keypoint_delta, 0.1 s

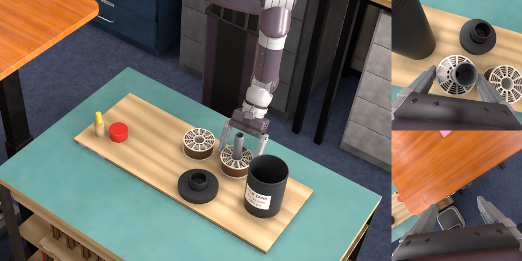R -376 1028 1851, -27 92 -28, -54 9 83, 94. L 186 1330 1258, -26 86 -44, -85 0 52, 94. Base. Camera 2212, 4 70 71, 100 -5 0

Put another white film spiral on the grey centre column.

R500500500 L506476512
